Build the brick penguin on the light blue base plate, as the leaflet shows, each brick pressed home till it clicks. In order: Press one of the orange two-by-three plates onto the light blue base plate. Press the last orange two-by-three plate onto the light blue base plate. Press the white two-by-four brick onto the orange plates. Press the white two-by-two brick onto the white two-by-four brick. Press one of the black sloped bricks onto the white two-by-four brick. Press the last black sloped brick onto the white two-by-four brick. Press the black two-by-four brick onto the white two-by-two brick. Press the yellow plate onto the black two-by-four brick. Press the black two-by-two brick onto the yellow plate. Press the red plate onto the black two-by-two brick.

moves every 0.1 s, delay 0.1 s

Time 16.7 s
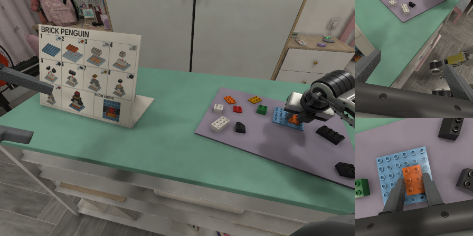C542 R604599361524586545589500454030e616566270 L443547306575561525526507404110e385558240

R500513498497500501500
R500512499
hold
hold
hold
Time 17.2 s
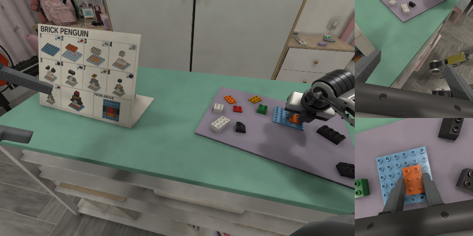C542 R604599360524586545589500454030e616566270 L443546306575561525526507404110e385557239

R500514499
R499518498496500501500
R499524498495500502500
R499530497494500502500
R500531497
R500530497
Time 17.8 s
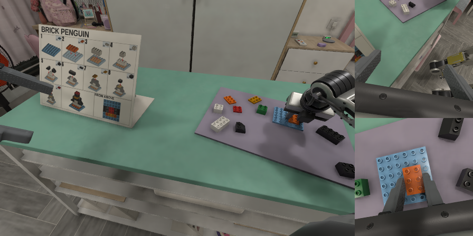C542 R604599361524586545589500454030e617566271 L443547307575561525526507404110e385558240

R500524497495500502500
R500517498496500502500
R499516498
hold
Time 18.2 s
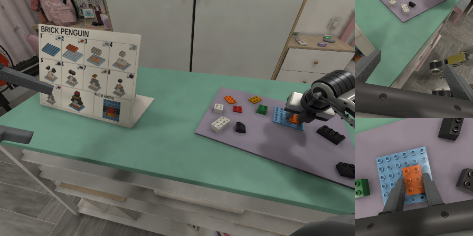C542 R604599360524586545589500454030e616566270 L443546306575561525526507404110e385557239

hold
hold
R499508499498500501500
R500502500500500500514
R499501500500500500513
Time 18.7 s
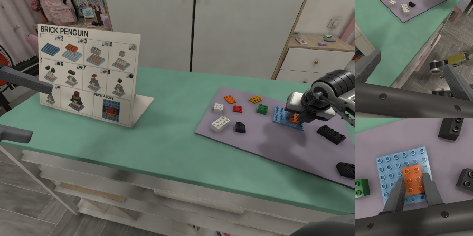C542 R603598360524586546589500454039e616566269 L443546306575562524526507404110e385557239

hold
R500500500
R500498500
R500490500
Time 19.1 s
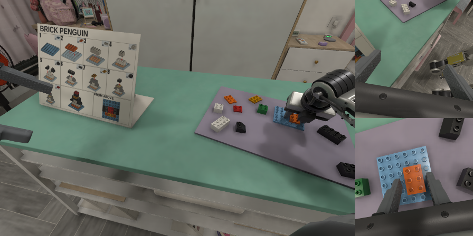C542 R603598360524586545589500454043e616566269 L443546306575562524526507404110e385557239

R501482501
R502486504
R504495507499500501500
R503500506
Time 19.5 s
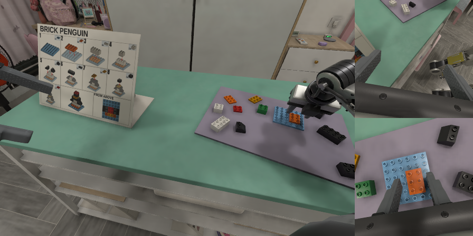C542 R604593361523586545589500454043e616564271 L443546306575562524526507404110e385557239

hold
R500500500
R500500500500500500460
R500501500500500500460
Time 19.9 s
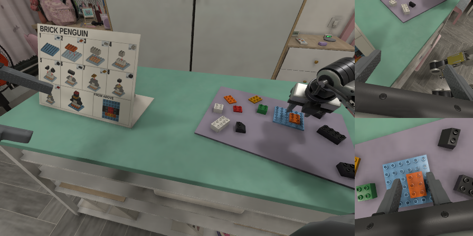C542 R604593362523587544589500454023e617563272 L443546306575562524526507404110e385557239

R500500500500500500477
hold
R500501500
R500505500
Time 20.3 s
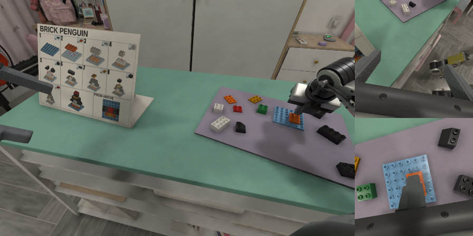C542 R604593362523587544589500454000e617563272 L443546306575562524526507404110e385557239

R500509500
R500512499499500500500
R500515499498500500500
R500516498497500501500
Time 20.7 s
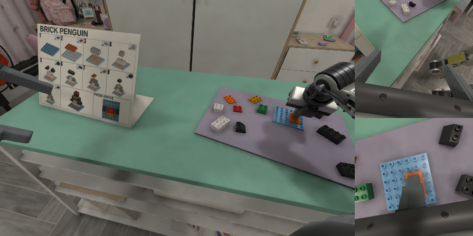C542 R604596362523587544589500454000e617564272 L443546306575561525526507404110e385557239

R500520498
R500519498
R500517498
R500510499498500501500
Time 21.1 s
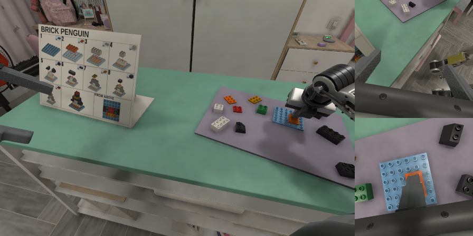C542 R605597362523587544589500454000e617564272 L443547306575561525526507404110e385557239

R500501499499500500500
R500494500
R500487500
R500488500
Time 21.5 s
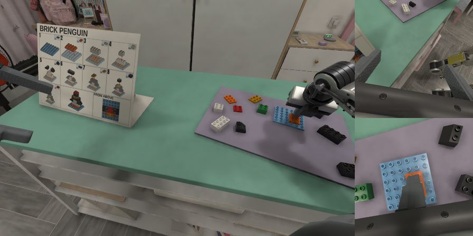C542 R604595362523587544589499454000e616564272 L442546306575562524526507404110e385557239

hold
hold
hold
R490498507501507500540
R481496513501514500540e502474528
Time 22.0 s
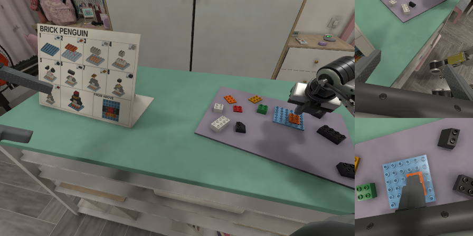C542 R604593362524587543588500453000e617562275 L443546306575562524526507404110e385557239

R481495513500512500540e502467529
R486497509500507500521e502469520
R487498507500505501500e501467517
R487498508500504501500e500453519
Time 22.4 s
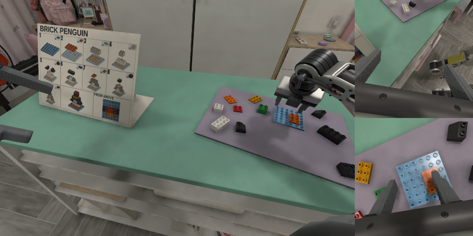C542 R596591367531587540580500439061e617547285 L443546306575562524526507404110e385557239

R488497509500504500500e496431522
R490498507500505500500e487429523
R490497506500505500500e482447521
R483496510500507500500e473459527
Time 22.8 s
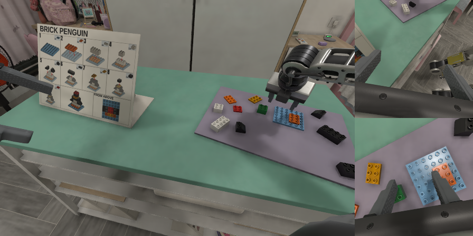C542 R592590370534586537575500434061e613520295 L443547306575562524526507404110e385557239

R472496518500510501500e459461537
R463496523500513501500e450470541
R458496526500515500500e445483541
R456497527500516500500
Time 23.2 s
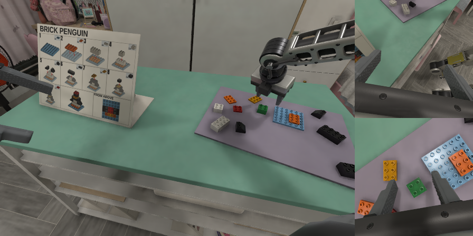C542 R579588378539587531562500422061e592507311 L443546306575562525526507404110e385557239

R456499527500517500500
R459502525500517500500
R468506519501515501500
R478507512501512501500e463510513
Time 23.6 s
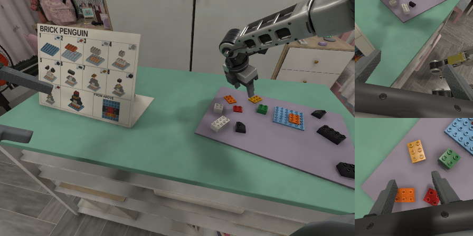C542 R561589389546586520541499409061e568511324 L443546306575562524526507404110e385557239

R490504506500507500500e477504506
R497500503
hold
hold
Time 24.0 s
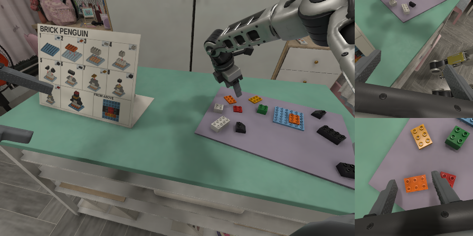C542 R557590391548587516532499405061e562512326 L443547306575562524526507404110e385557239

R500501500501500500505
R500502499
hold
hold
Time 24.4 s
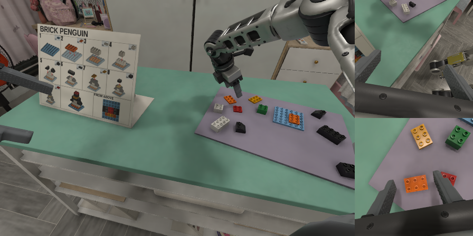C542 R557591391548586516532500405066e562512325 L443547306575562524526507404110e385557239

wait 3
R500499500 L500501500
Re501501499 L500504500e500505500
Re501504498 L500509500e500510500
R501500500e502507497 L500513500e500514501
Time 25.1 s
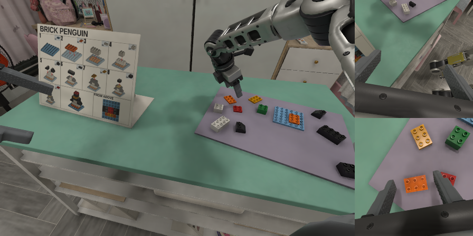C542 R557590391547586516532500405066e562511325 L442547306575562525526507404110e385558239

Re502508497 L500516500e500516500
R500499500e502509496 L500517500e500517500
Re502509497 L500517500e500517500
Re502509497 L500516500e500516500
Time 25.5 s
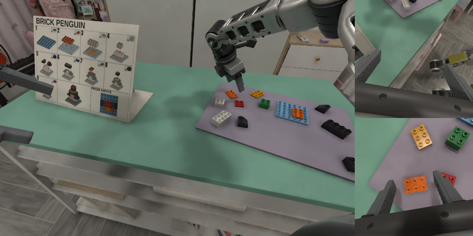C542 R557582391547586516532500405066e563508324 L443547306575562524526507404110e385558239

R500500500e501508497 L500513500e500514500
R500501500e500506498 L500510500e500510500
L500505500
hold
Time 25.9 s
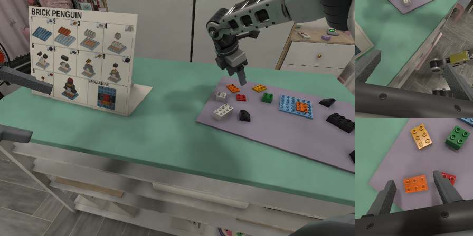C542 R557577391547587516532500405066e564505323 L442546306575562524526507404110e385557239

hold
hold
R499513501e502512504
R498524502499501501500e500520507
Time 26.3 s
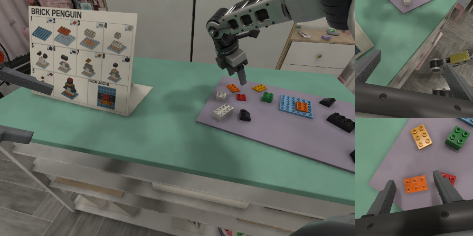C542 R556579392547586517532500405066e564507324 L443547306575562525526507404110e385557239

R500524502e498516506
R500515501500501500500e498508503
R500507500
hold
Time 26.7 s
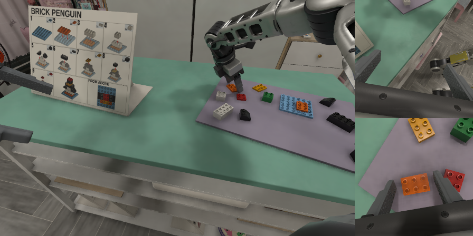C542 R556586392547587515531500405066e563512325 L443547306575562524526507404110e385557239

hold
R500500499500500500486
hold
hold
hold
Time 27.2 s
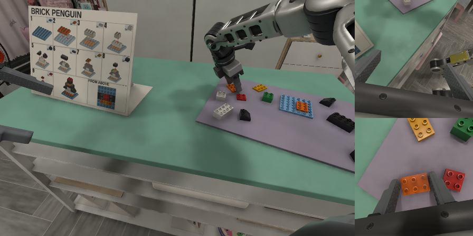C542 R556586392547587515531500405052e563511325 L443547306575562524526507404110e385557239

R500501500500500500460
R500501500500500500460
R500500500500500500490
R500496501500500500490
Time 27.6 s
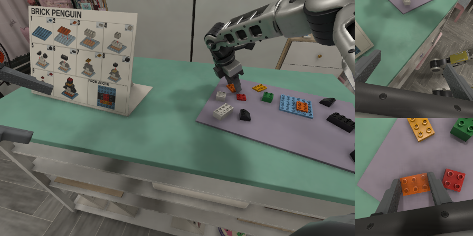C542 R556586392547587515531500405046e563511325 L443547306575562524526507404110e385557239

R500493500500499500490
R502490498497492502500
R505489497494486504500
R507489495493483505500
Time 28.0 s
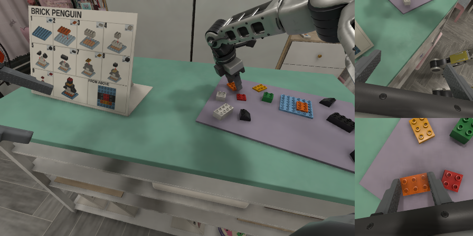C542 R557584391546587516535498406046e565510324 L443547306575562524526507404110e385557239

R508491493493483504500
R510493493494482504500
R511495493494482505500
R511496492495482504500
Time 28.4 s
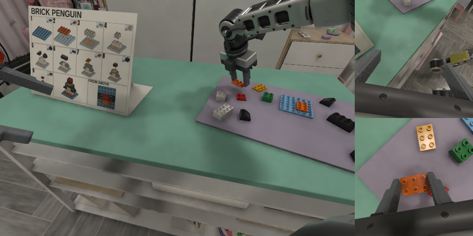C542 R561579389534592518562492422046e578506319 L443547306575562524526507404110e385557239

R511497492495482504500
R511497492496482504500e527506487
R511498492496482504500
R512498492497482504500
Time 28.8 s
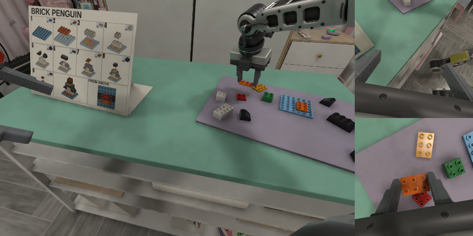C542 R566578385523595519581492442046e589508313 L442546306575562524526507404110e385557239

R511498492497482504500
R511498492498481504500
R512499492498481503500
R512499492499481503500
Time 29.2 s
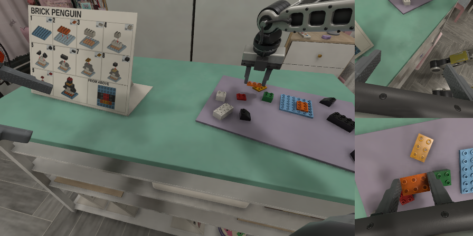C542 R571577382512597521594496467046e599511307 L443546306575562524526507404110e385557239

R512499492499481504500
R512499492500482504500
R511500492500482503500
R511500492501481503500
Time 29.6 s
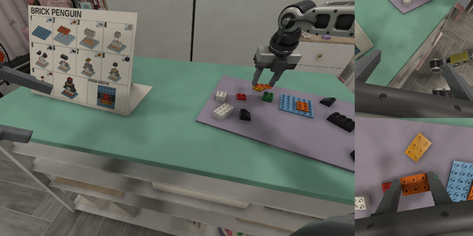C542 R575576379502598522600500491046e606515302 L443546306575562524526507404110e385557239

R511500492501481503500
R512500492501481503500
R512500492502481503500
R512501491503481504500
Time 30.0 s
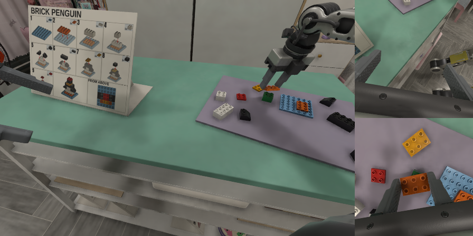C542 R580576375491597522598505520046e612522296 L443546306575562524526507404110e385557239

R511501491503482504500
R511501492504482503500
R511501492505482503500
R512502492505482503500
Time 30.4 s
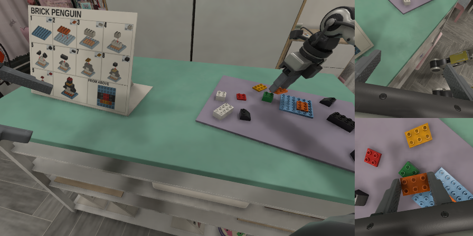C542 R586577371478595523586508550046e617534288 L443546306575562524526507404110e385557239

R512502492505481503500
R511502492505482503500e503514491
R510503492506482503500e503512490
R510504492507482503500
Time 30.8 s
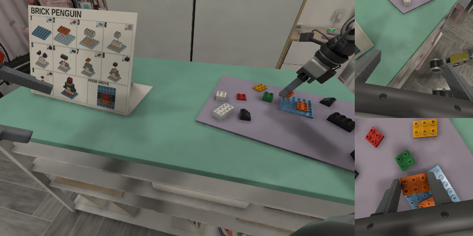C542 R591577367467591523569507572046e619542284 L443546306575562524526507404110e385557239

R510504493507483503500
R507503495507485502500
R504503497506488502500
R502501498503493501500
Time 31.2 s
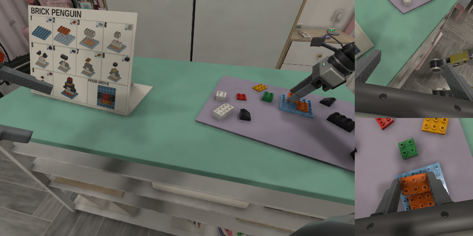C542 R594579365458588523550501587046e619546281 L442546306575562524526507404110e385557239

hold
hold
R500500501500500500500
hold
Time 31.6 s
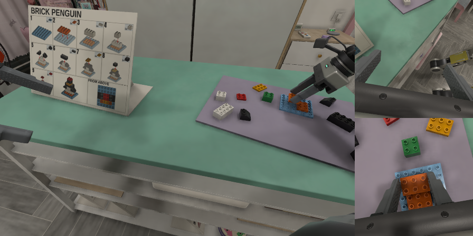C542 R595579364456587523546500589046e619546281 L443546306575562524526507404110e385557239

R500500500
R500501500
R500507500
R499512500
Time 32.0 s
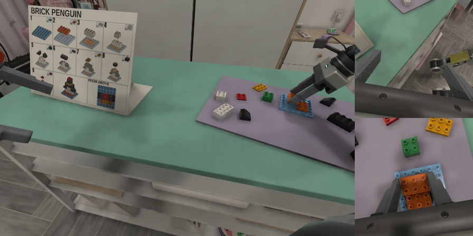C542 R595580365456587523546500589046e619547281 L443546306575562524526507404110e385557239

R500511499
R501508499
R501509499
R500511499499500500500
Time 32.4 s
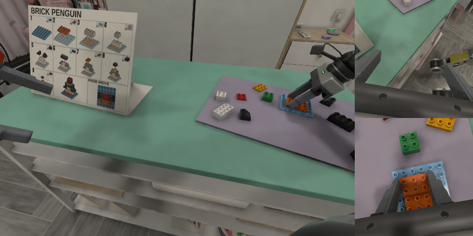C542 R595584364456587523546500589046e619548281 L443546306575562524526507404110e385557239

R500516499497500499500
R500519498
hold
R501515498
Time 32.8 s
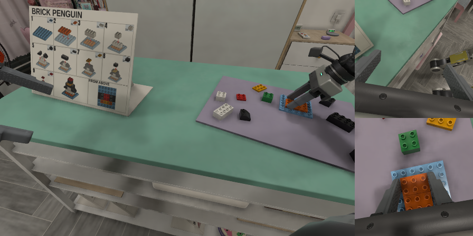C542 R595585365456587523546500589047e619548281 L443546306575561525526507404110e385557239

R501508499499500499500
R500502500500500500500
R500500500
hold
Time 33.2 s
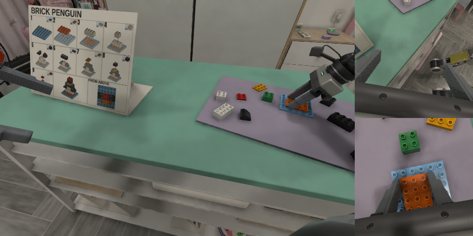C542 R595585364456587523546500589046e619548280 L442546306575562524526507404110e385557239

hold
R500500500500500500514
R500500500500500500513
hold
hold
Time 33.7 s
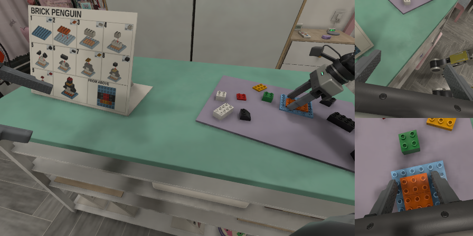C542 R595585364456587523546500589059e619548280 L443546306575562524526507404110e385557239

R500498500
R497489499
R490479498500501500522
R475475496500503499500
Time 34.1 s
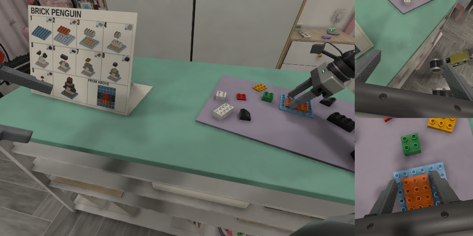C542 R593580364456587523546500589061e619548281 L443546306575562524526507404110e385557239

R462477494499506499500
R454481493499508500500
R451485492500508500500
R450490491500508500500
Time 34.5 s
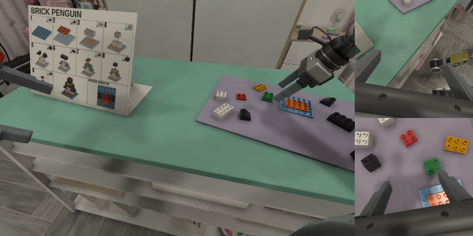C542 R577572361459587526554500584081e619547281 L443546306575562524526507404110e385557239

R450493491499508500500
R449497492499508500500
R450501492499508500500
R452507492500508500500
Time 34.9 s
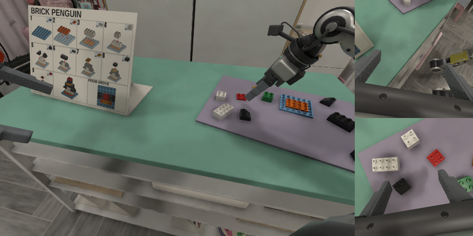C542 R555570357464588531564500577081e619540285 L443546306575562524526507404110e385557239

R457513492500507500500
R469516494499506500500
R481514497499506500500
R491509499
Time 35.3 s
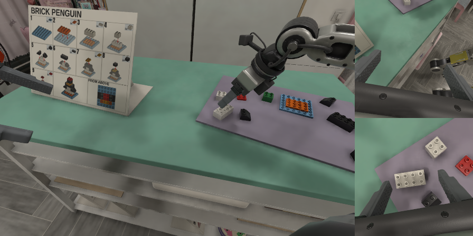C542 R538576354468589534573500569081e614525294 L443546306575562524526507404110e385557239

hold
hold
hold
hold
hold
